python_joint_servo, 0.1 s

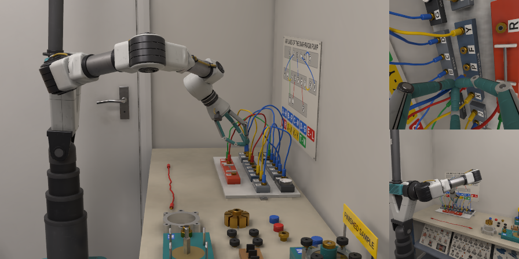R joints 113 42 -116 103 -114 51 114, 683 -114 136, 62 13 -77, -62 67 -39, 1, tips 0 -5 200, 6 4 198, -6 6 200. Torso joints 310. Base. Camera 351 -1933 583, 8 97 -21, 100 -8 0
arm.servo_j([1.980, 0.733, -2.020, 1.805, -1.996, 0.888, 1.990])
arm.gripper.move(0.001)
arm.move_thumb(0.000, -0.005, 0.200)
arm.move_index(0.006, 0.004, 0.198)
arm.move_middle(-0.006, 0.006, 0.200)
torso.move(0.310)
base.move(0.000, 0.000, 0.000)

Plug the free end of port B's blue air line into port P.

arm.servo_j([1.925, 0.674, -2.033, 1.708, -2.021, 0.832, 1.989])
arm.gripper.move(0.000)
arm.move_thumb(0.000, 0.004, 0.197)
arm.move_index(0.002, 0.001, 0.196)
arm.move_middle(0.004, -0.002, 0.196)
torso.move(0.309)
